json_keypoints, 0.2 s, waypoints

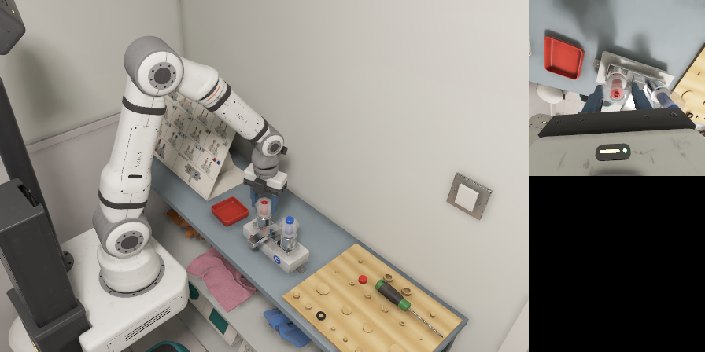R 443 -85 981, -1 0 -100, 36 -93 0, 50. Base. Camera -249 -807 1873, 54 57 -62, 74 -68 2
{"arm": {"points": [443.6, -85.0, 1100.6, 430.3, -51.9, 980.8, 455.5, -117.4, 980.5]}, "base": [0.0, 0.0, 0.000]}

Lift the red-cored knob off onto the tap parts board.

{"arm": {"points": [443.6, -85.0, 1101.3, 432.2, -56.7, 981.5, 453.8, -112.6, 981.2]}, "base": [0.2, 0.0, 0.000]}
